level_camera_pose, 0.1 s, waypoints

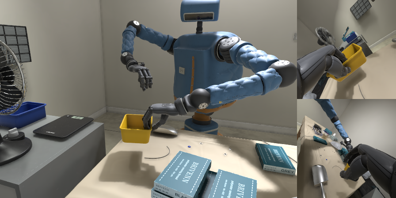R -11 218 972, 23 89 -38, 46 -45 -77, 34, tips 17 22 124, 26 72 125, 6 72 124, -15 72 121. L 9 322 712, -43 90 6, 89 43 -15, 0, tips 17 -38 123, 24 -53 124, 6 -52 123, -13 -51 120. Camera 443, 0 28 96, 100 -1 0
R497555493523589462546455423034t500500500i500500500m500500500r500500500 L502580428457590506589543485000t500500500i500500500m500500500r500500500

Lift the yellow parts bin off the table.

R497555493524589461545455423033 L504580433459590513586543472001t502483493i499510496m500503498r500502499
